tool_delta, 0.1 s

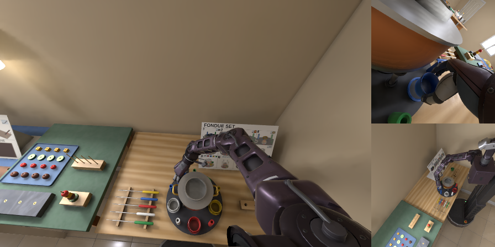R -19 750 295, 0 100 -1, -77 0 -64, 49, tips 13 8 105, 20 70 106, 6 69 105, -8 36 48, -18 35 44. Base. Head -17 47. Camera 822, 0 73 68, 100 0 0

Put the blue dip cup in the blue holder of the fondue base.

R503501507500500496485t500505500i499498500m499496500r500499501l500499501 B500500500
